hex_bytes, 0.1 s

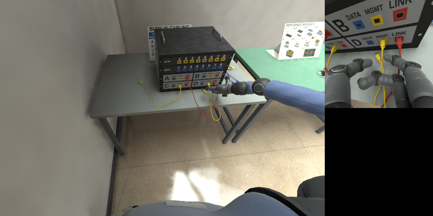R 360 699 771, -35 65 68, 93 32 17, 3, tips 0 -28 170, 15 21 178, -15 -25 119. Base. Head -7 49. Camera 1564, 0 76 65, 100 1 0

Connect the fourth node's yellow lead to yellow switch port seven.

7BE80E85B800800800FB2800800800800800800800800800800800800800800
